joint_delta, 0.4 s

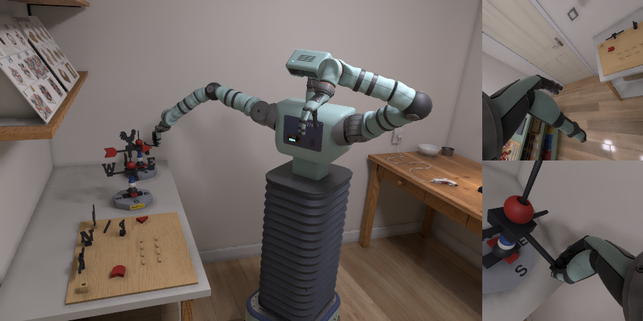R joints 29 108 -89 61 109 -31 85, 180 -856 155, 7 -3 -100, -13 -99 2, 11, tips 12 26 105, 17 49 105, 4 50 105. L joints 117 81 -69 116 130 -109 98, 422 199 501, 0 0 -100, -100 0 0, 81, tips 13 10 103, 18 -89 104, 3 -90 105. Torso joints 298. Base. Camera 1470 737 807, -74 -57 -34, -62 78 4

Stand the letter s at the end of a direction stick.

R520483513481475441561489t502518494i500488495m500494498 L500500500499500500500500 B500500500
